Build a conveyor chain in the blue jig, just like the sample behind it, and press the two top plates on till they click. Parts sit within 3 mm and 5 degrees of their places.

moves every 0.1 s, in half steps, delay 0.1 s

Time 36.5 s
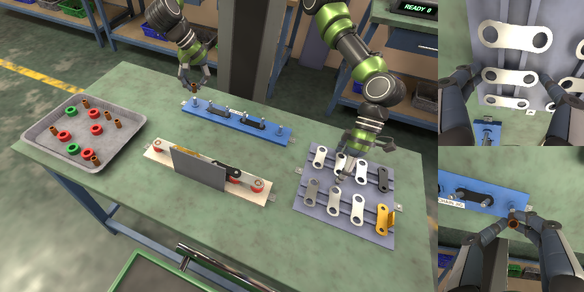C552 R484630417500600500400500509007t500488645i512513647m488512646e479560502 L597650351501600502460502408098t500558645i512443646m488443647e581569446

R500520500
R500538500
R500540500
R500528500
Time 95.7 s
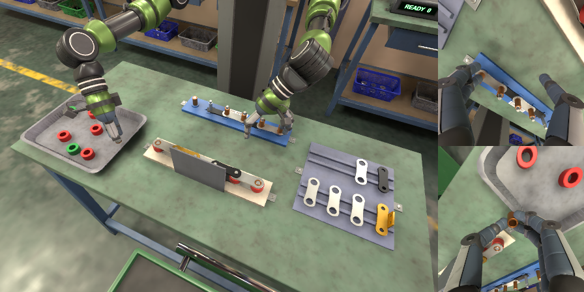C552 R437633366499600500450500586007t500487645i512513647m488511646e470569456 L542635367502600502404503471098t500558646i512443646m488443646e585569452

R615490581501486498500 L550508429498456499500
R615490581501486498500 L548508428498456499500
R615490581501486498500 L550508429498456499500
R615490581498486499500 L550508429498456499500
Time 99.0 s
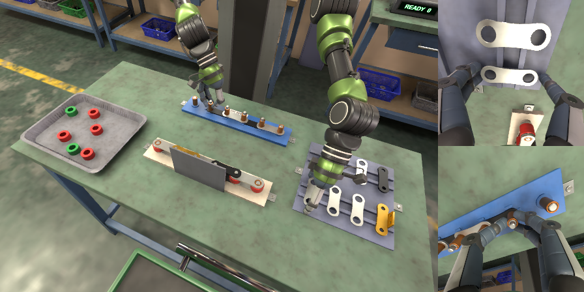C552 R499643410500600500429500570007t500487645i512513647m488510646e461560500 L569649328501600501458502409098t500558646i512443646m488443646e581568425

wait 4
Rt500504498i500495498m500497499 Lt500493500i500509500m500505500
Rt500501500i500499500m500499500 Lt500489500i500511500
R501498503t500499500i500502500m500502500 Li500505500m500505500
R499494502t500498500i500503500m500503500 Lt500501499i500501500m500501500
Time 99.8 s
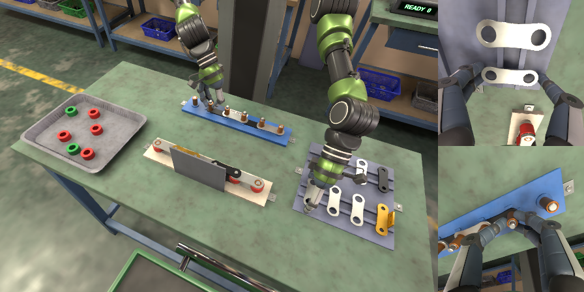C552 R499643410500600500429500570008t500486645i512513647m488511646e461560500 L569649328501600501458502409089t500553646i512448646m488446646e581568425

R495482502t500496500i500504500m500504500 Lt500498500i500504500m500505500
R483468498t500492500i500508500m500509500 Lt500494501i500508501m500508501
R455460491500498500500t500484500i500515500m500517500 Lt500489501i500509501m500509501
R424460481500496500500t500487500i500513500
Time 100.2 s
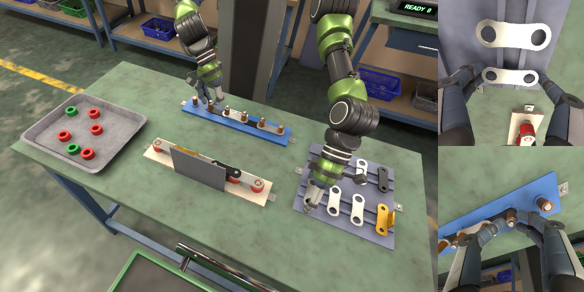C552 R497640409501600500429501570020t500481646i512519647m488517646e461560501 L569649328501600501458502409088t500554646i512449646m488447646e581568425

R398472474500494500500t500491500 Lt500488500i500508500m500509500
R382484470499494502500
R377496467499494502500 L499496502t500489500
R372504467501494503500 L499492502i500509500m500510500
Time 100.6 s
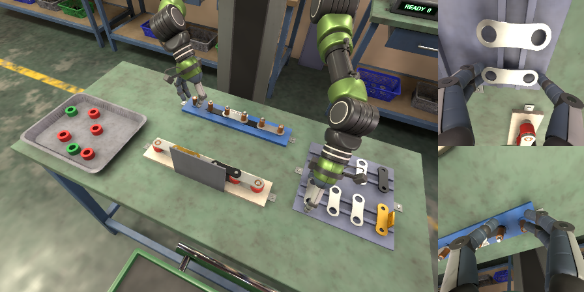C552 R480636405501600500427501568043t500469646i512530647m488530646e477561501 L569649328501600501458502409087t500552646i512449647m488447646e581568425

R372508467501492503500 L494476506500504500500
R371508469502492501500 L487462516500508500500
R371508469500494500500 L469448536500518500500
R371508469500494500500 L453446557500530500500
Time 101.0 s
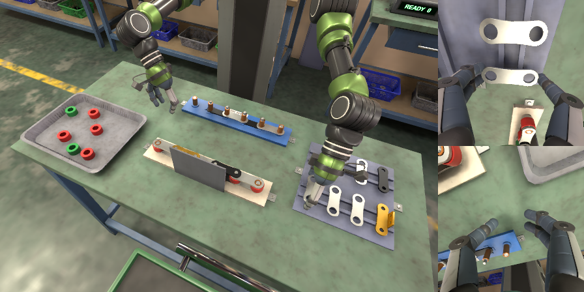C552 R458637398501600500424501565043t500469646i512530647m488530646e486565486 L568645329501600501455502411087t500552646i512450647m488447646e581568427

R373508470501494503500 L438454573500540500500
R373506470501492503500 L428466582500544500500
R373506470501494503500 L424476586502546501500
R374506468501494503500 L423484588502546501500
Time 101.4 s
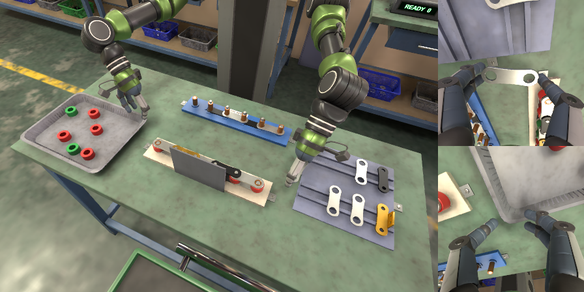C552 R436638392501600500421501562043t500469646i512530647m488530646e480569469 L557638341502600501436502423087t500552646i512450647m488447646e581569437

R374508468502494501500 L423488588502546501500
R378506468500494500500 L422490590501544503500
R393506474500494500500 L423488588501544503500
R417502480 L424488589501544503500
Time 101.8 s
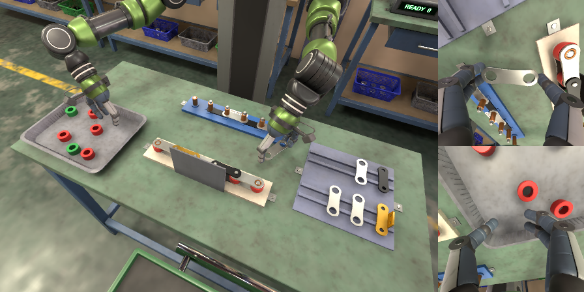C552 R415640386501600500419500559043t500469646i512530647m488530646e465569455 L543636356502600501418502443087t500552646i512450647m488447646e583569446

R449500488 L424488589500546500500
R478498495499498502500 L424488589502546501500
L424488589502546501500
L425488587502546501500
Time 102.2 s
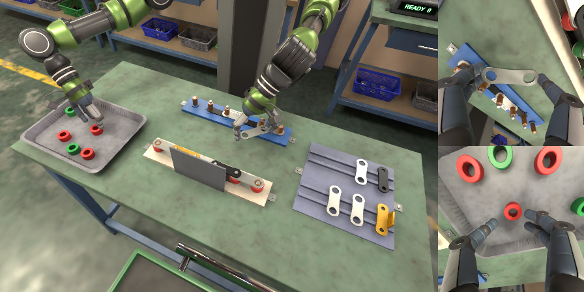C552 R406640384501600500418500558043t500469646i512530647m488530646e456567448 L529634371502600500406502467087t500552646i512450647m488447646e587569451

L425490587502544501500
L423490588501544503500
L423490588501544503500
L423488588502546501500
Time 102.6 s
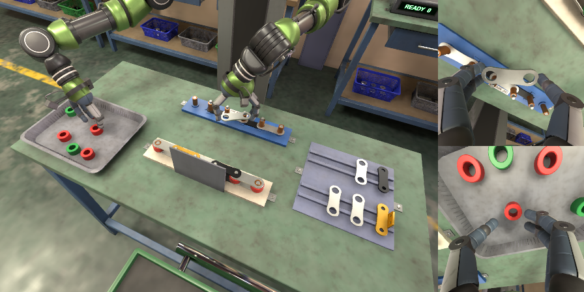C552 R406640384500600500418500557043t500469646i512530647m488530646e456567448 L516632385502600500400502494087t500552646i512450647m488447646e589569451

L423488588502546501500
L423488588502546501500
L425490587502544501500
L426490585502542501500
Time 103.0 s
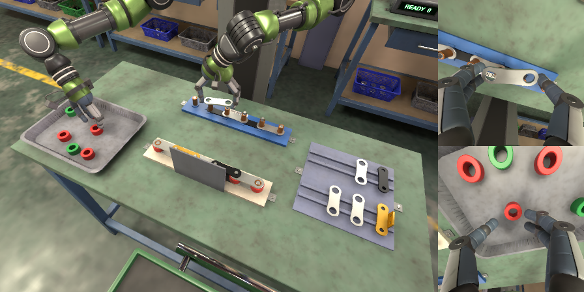C552 R406640384500600500418500557043t500469646i512530647m488530646e457567448 L502631400502600499402502521087t500552646i512450647m488447646e589569448

L437496575502536501500
L447498560501528503500
L468502537502518501500
L485500519
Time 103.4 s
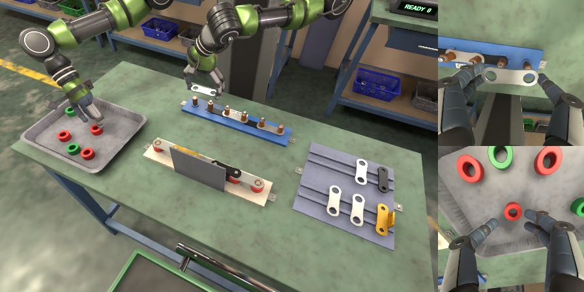C552 R406640384500600500418500557043t500469646i512530647m488530646e457567448 L491630412502600499409502541087t500552646i512450647m488447646e585569443

hold
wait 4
L503498499
hold
hold
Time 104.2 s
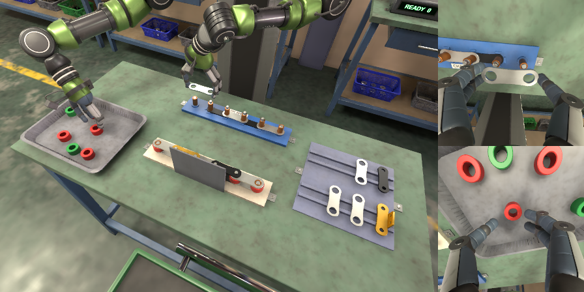C552 R406640384500600500418500557043t500469646i512530647m488530646e457567448 L490630413502600500410502543087t500552646i512450647m488447646e583569443

hold
R500518500 L503526499496504500500
R496538498 L503550499494508499500
R496546500 L504556500494506499500
R497538501 L502544501496504500500
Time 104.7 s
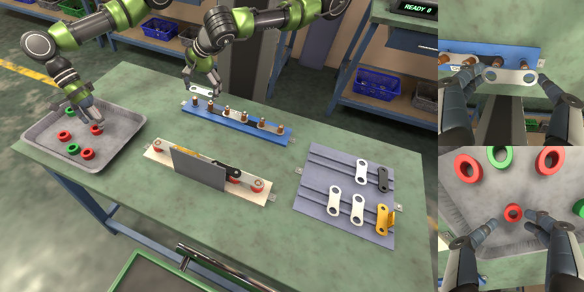C552 R406643384500600500418500557043t500469646i512530647m488530646e456567447 L490634413502600498410503544087t500552646i512450647m488447646e583569443

R501524503 L502528501
R504510502 L502518501
L504512502
L504512502
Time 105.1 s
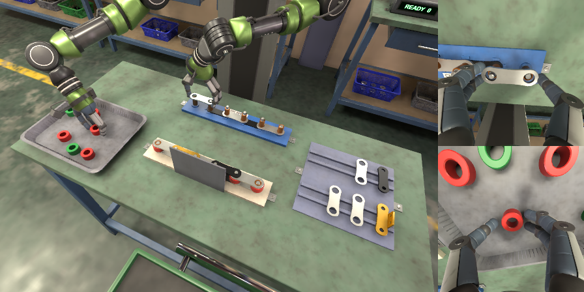C552 R405649384500600500418500557043t500469646i512530647m488530646e454566446 L490640413503600496411504546087t500552646i512450647m488447646e582569442

L502516501
L502520501
L501522503
L501522503
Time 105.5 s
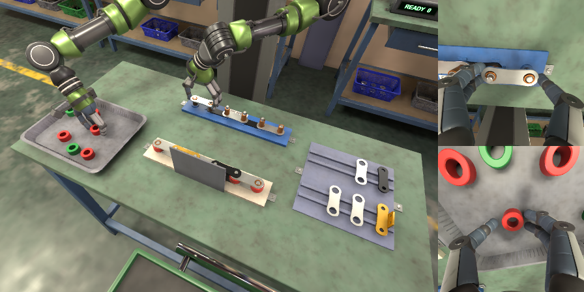C552 R405649384500600500418500557043t500469646i512530647m488530646e454566446 L490643413503600496411504546087t500552646i512450647m488447646e582569442

L503518504
L504512502
L504506502
hold
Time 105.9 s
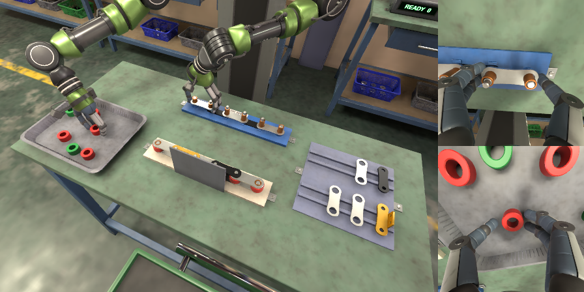C552 R405649384500600500418500557043t500469646i512530647m488530646e454566446 L490647413503600496411504546087t500552646i512450647m488447646e581569442

hold
Rt500504500i500495500m500496500 L502498501t500492500i500506500m500507500
Rt500511500i500489500m500489500 Lt500497500i500502500m500502500
Rt500504499i500497499m500498500 L502496501t500501500i500499500m500499500
Rt500502500i500497500m500498500 L502492501t500502500i500498500m500498500
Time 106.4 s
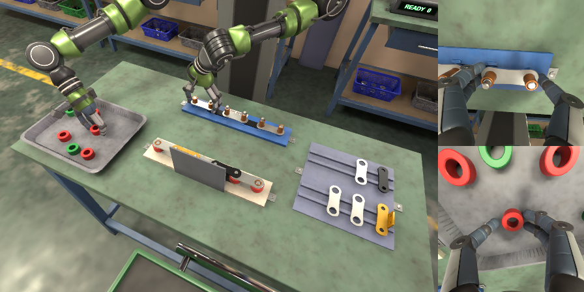C552 R405649384500600500418500557036t500473646i512527647m488527646e454566446 L490647413503600496411504546088t500553645i512450647m488447646e581569442

Rt500501500i500499500m500499500 L504478502t500503500i500497500m500497500
Rt500505499i500496499m500496499 L506460501500498500500t500504500i500496500m500496500
Rt500508498i500493499m500494499 L521436491500492500500i500495500m500497500
Rt500509498i500493498m500494499 L541422479500484500500m500499500
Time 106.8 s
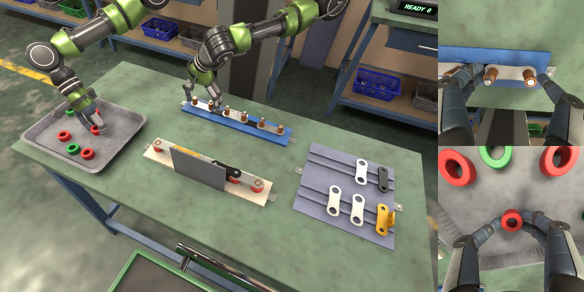C552 R405649384500600500418500557030t500476645i512524647m488524646e454566446 L490644413502600496411504546094t500556645i512447647m488444646e582569442

Ri500493498 L569432460500472500500
R504494502i500493498m500494499 L595454447500462500500
R509478500t500507498 L611478438500456500500
R521460500 L617494436500454500500
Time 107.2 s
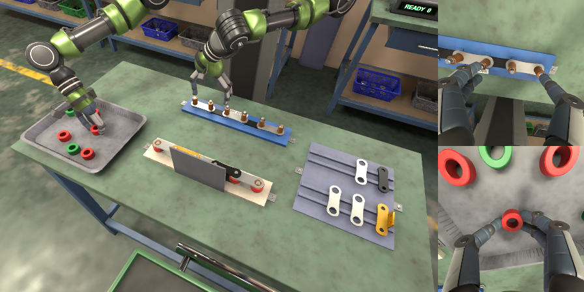C552 R405649384500600500418500557027t500478645i512523647m488522646e454566446 L500633407503600497406503533098t500558645i512443647m488443646e590569447

R550444500502496501500t500508497i500492498m500494498 L618504434500454500500
R581440501501494503500 L616508433500454500500
R608448502500492500500 L616508433498454499500
R622462502500492500500m500493498 L618508434498454499500
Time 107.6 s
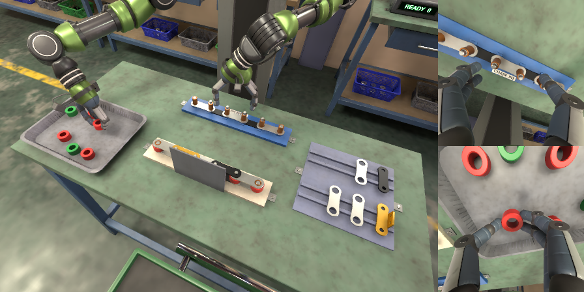C552 R412641384500600501417499556027t500478645i512523647m488522646e460568450 L520632396503600499400503506098t500558645i512443647m488443646e596567457

R629474502500492500500 L618508434498454499500
R632480501500490500500t500508498 L618508434498454499500
R632482499498490499500 L616510433498454499500
R632484501499492497500 L616510433498456499500
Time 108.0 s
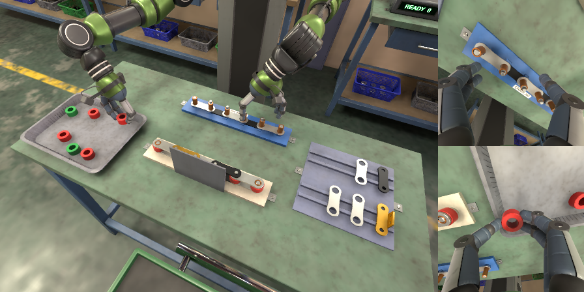C552 R433635384499600501414499552027t500478645i512523647m488522646e472569460 L540633385502600500402502479098t500558645i512443647m488443646e593566465

R632484501499492497500 L616510433498456499500
R632484501499492497500 L618508434499454497500
R632484501498490499500 L618508434501454498500
R632484501498492499500 L617508432500454500500
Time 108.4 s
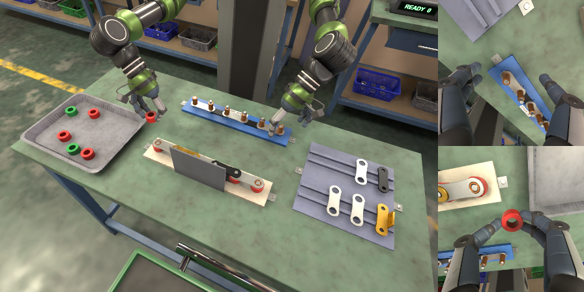C552 R456632384499600500412499547027t500478645i512523647m488522646e477569470 L560635373502600500411502454098t500558645i512443647m488443646e585566466

R632484501500492500500 L617508432498454499500
R632484501501492498500 L617508432498454499500
R632484501499490497500 L616510433499454497500
R632484501499490497500 L617508432501454498500
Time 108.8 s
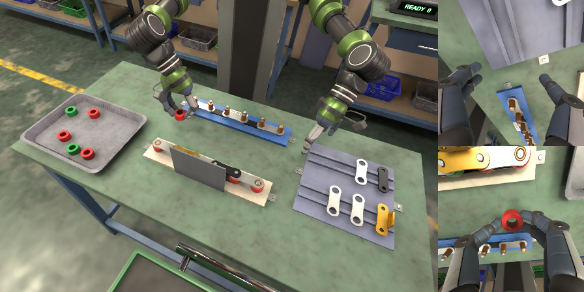C552 R479630384498600501410498543027t500478645i512523647m488522646e475568476 L580636362501600501427501431098t500558645i512443647m488443646e579568458

R631484498499492497500 L616510433498454499500
R631482498499492497500 L612510436498456499500
R632484499499492497500 L598514446498464499500
R632484501498492499500 L578514456499472497500
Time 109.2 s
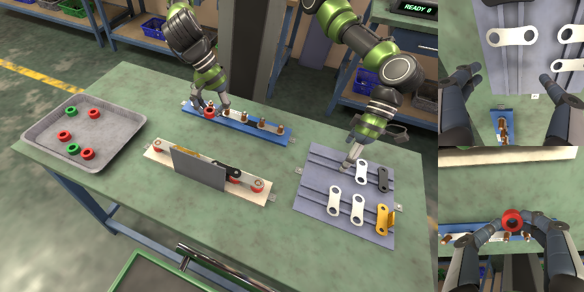C552 R501627384499600500407499538027t500478645i512523647m488522646e471568475 L600638350501600501449501414098t500558645i512443647m488443646e581569446

R632484501500492500500 L547510476
R632482501500490500500 L522504489
R631482498499490497500 L505498498500498500500
R630484500499490497500 L499498502
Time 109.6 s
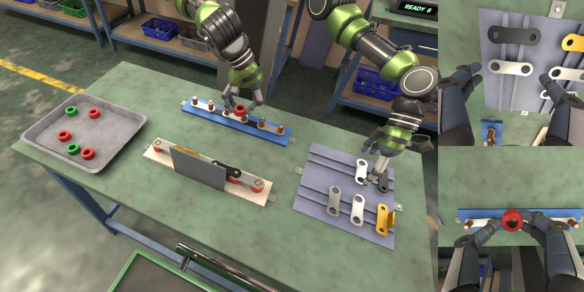C552 R524625384498600500406498533027t500478645i512523647m488522646e470569467 L610640345501600501460502409098t500558645i512443647m488443646e583569438

R630490500499492497500
R624498502501492498500
R604514502501494498500
R576526503
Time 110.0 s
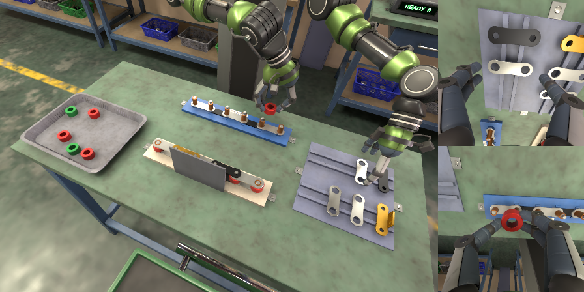C552 R546623384499600500404499528027t500478645i512523647m488522646e477569457 L610640345501600501460502408098t500558645i512443647m488443646e583569438

R542522502
R517512502
hold
hold
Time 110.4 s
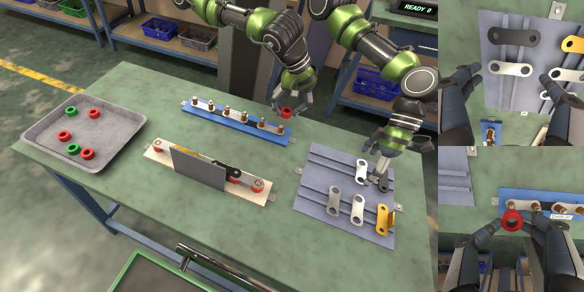C552 R557626384499600500404499526027t500478645i512523647m488522646e482569452 L610640344501600501460502408098t500558645i512443647m488443646e583569438

hold
hold
hold
R497498501
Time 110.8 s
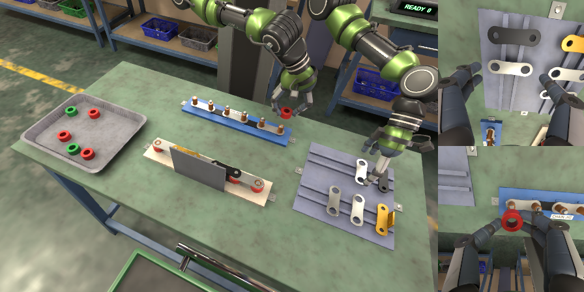C552 R557627384499600500404499526027t500478645i512523647m488522646e482569452 L610640345501600501460502408098t500558645i512443647m488443646e583569438

L496498503
R496498503
R496500503500498500500
hold
hold
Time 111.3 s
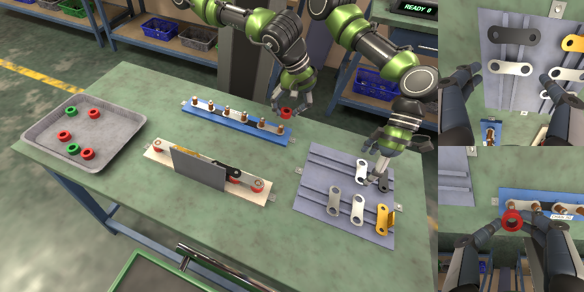C552 R556627384499600500403499526027t500478645i512523647m488522646e482569452 L610640345501600501460502408098t500558645i512443647m488443646e583569438

hold
R497526501 L499520502
R498550499 L498540504500502500500
R498558499 L496550503
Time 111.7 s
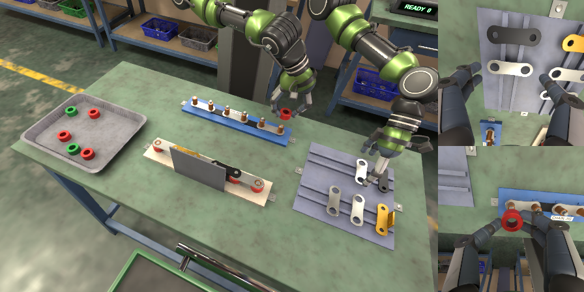C552 R556629384499600501403499525027t500478645i512523647m488522646e482569452 L610642345501600501460502408098t500558645i512443647m488443646e583569438

R498544499 L497542501
R497528501 L497524501
R499518502 L499510502
R499514502
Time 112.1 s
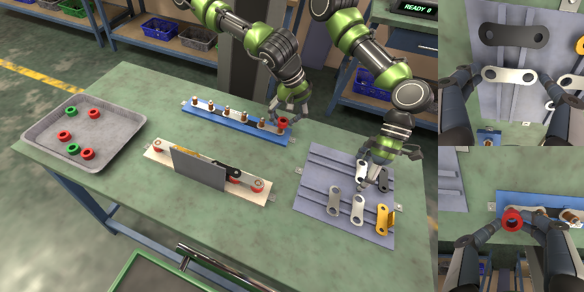C552 R556637383499600501403499526027t500478645i512523647m488522646e482568451 L610649344501600502459502409098t500558645i512443647m488443646e584569436

R499514502
R499516502
R498520504
R498522504
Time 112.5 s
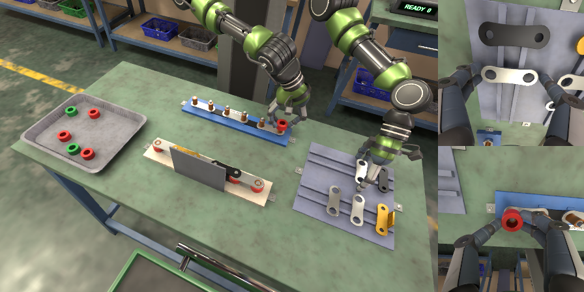C552 R556640383499600501403499526027t500478645i512523647m488522646e483568451 L610649345501600502459502409098t500558645i512443647m488443646e584569436

R499522502
R499520502
R499514502
hold
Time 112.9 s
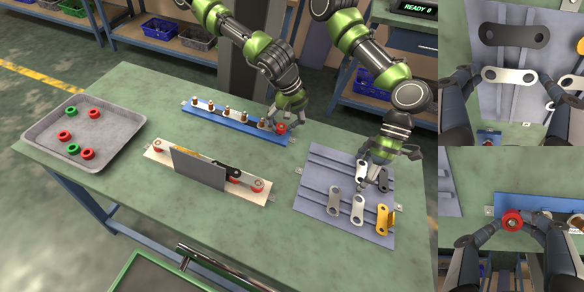C552 R556643383499600500403499526027t500478645i512523647m488522646e483568450 L610649345501600502459502409098t500558645i512443647m488443646e584569436

hold
hold
Rt500506498i500494498m500495498
R498496504t500502500i500498500m500498500
Rt500499500i500501500m500501500
